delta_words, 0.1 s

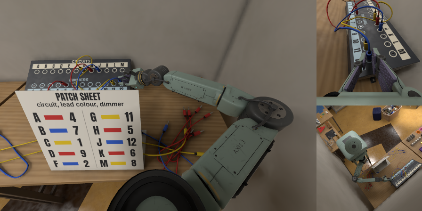R -190 384 537, -79 43 44, 21 -49 85, 15. Base. Head -2 47. Camera 1313, 0 73 68, 100 0 0

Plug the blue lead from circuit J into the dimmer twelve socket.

R right 1 down 7 away 3 tipnear 1 tipright 1 close 14
